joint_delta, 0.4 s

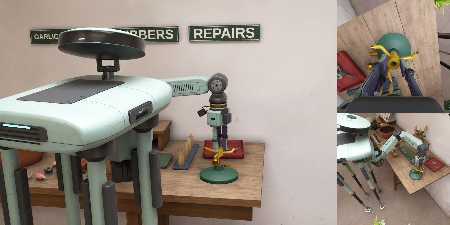R joints -36 113 75 110 63 95 -159, 614 -177 126, 0 0 -100, -99 16 0, 30. Torso joints 594. Base. Camera -980 -735 720, 87 42 -26, 42 -91 -4

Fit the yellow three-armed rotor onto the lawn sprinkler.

R498481531527528469491470 B500500500
